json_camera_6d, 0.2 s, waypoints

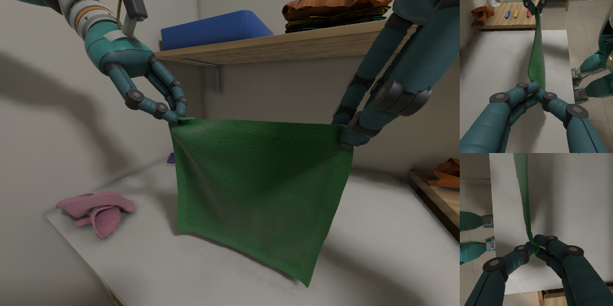R 127 -25 156, -17 79 58, 47 -46 76, 0, tips 0 -9 147, 12 4 148, -12 5 148. L -90 -62 244, 64 76 9, -44 47 -76, 0, tips 0 6 146, 12 -2 147, -12 -4 147. Base. Head 26 24. Camera 1073, 0 -91 -41
{"right": {"position": [0.127, -0.025, 0.156], "rotation": [-0.865, -0.405, 0.297, 0.472, -0.455, 0.755], "gripper": 0.000, "thumb": [0.000, -0.009, 0.147], "index": [0.012, 0.004, 0.148], "middle": [-0.012, 0.005, 0.148]}, "left": {"position": [-0.090, -0.062, 0.244], "rotation": [0.627, -0.447, -0.638, -0.444, 0.467, -0.764], "gripper": 0.000, "thumb": [0.000, 0.006, 0.146], "index": [0.012, -0.002, 0.147], "middle": [-0.012, -0.004, 0.147]}, "base": [0.000, 0.000, 0.000], "head": [0.450, 0.421]}

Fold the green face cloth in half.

{"right": {"position": [0.127, -0.025, 0.156], "rotation": [-0.861, -0.417, 0.290, 0.473, -0.453, 0.756], "gripper": 0.000, "thumb": [0.000, 0.004, 0.141], "index": [0.012, -0.006, 0.143], "middle": [-0.012, -0.006, 0.143]}, "left": {"position": [-0.090, -0.062, 0.244], "rotation": [0.627, -0.447, -0.638, -0.445, 0.467, -0.764], "gripper": 0.000, "thumb": [0.000, -0.005, 0.141], "index": [0.012, 0.006, 0.143], "middle": [-0.012, 0.005, 0.143]}, "base": [0.001, 0.000, 0.000], "head": [0.450, 0.421]}
